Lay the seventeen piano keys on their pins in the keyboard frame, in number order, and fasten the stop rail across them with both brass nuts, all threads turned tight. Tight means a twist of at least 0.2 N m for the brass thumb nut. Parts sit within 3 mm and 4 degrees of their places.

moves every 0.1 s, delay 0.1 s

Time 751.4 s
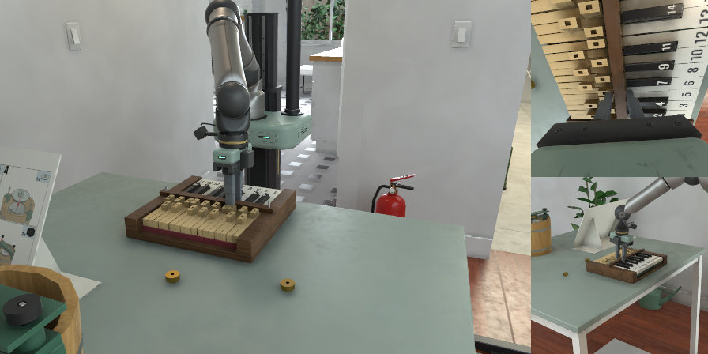C520 R479596483499600491536509593026e468495568

R498483499499501500500
R492480496498506499500
R485483493497512498500
R478489490497516497500
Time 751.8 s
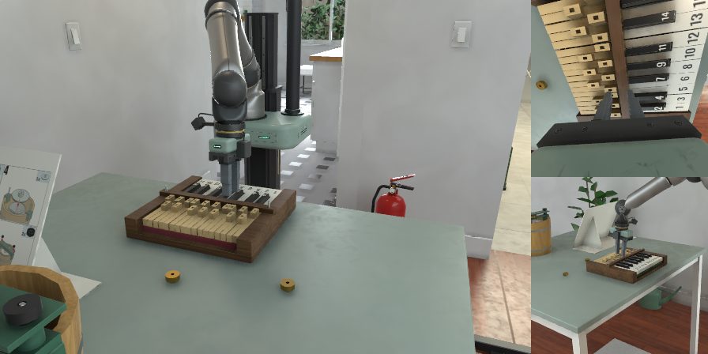C520 R476589482499599489542510590026e468492569

R476495489496517496515
R474500488496517497500
R475500488496517497500
R474500488496517497500
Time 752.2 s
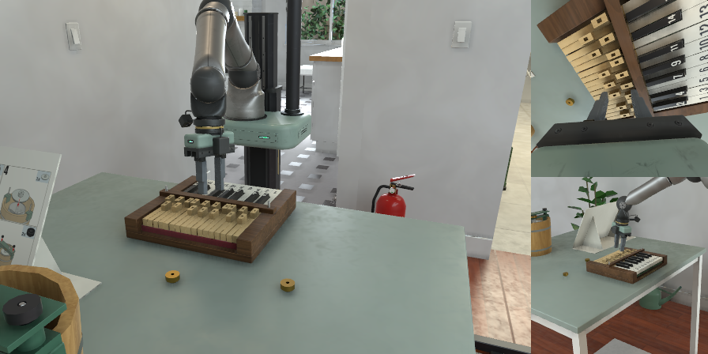C520 R465587477500599483565513575041e464493570

R474500488495517497500
R475500488495517497500
R475500488496517496500
R474499488496517496500
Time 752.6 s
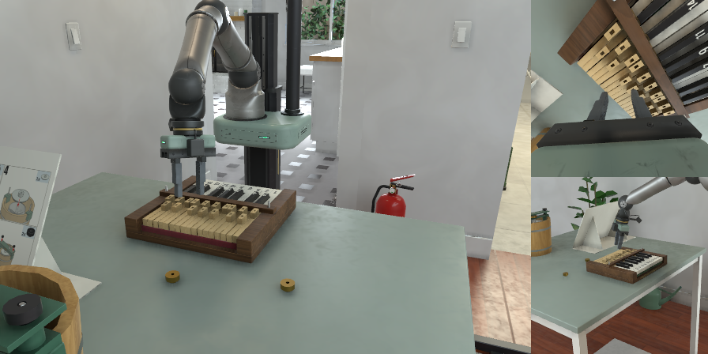C520 R454587472500597477583513554041e460495569

R474499488496518497500
R474500489496517497500
R475500488495517497500
R473500488495517497500
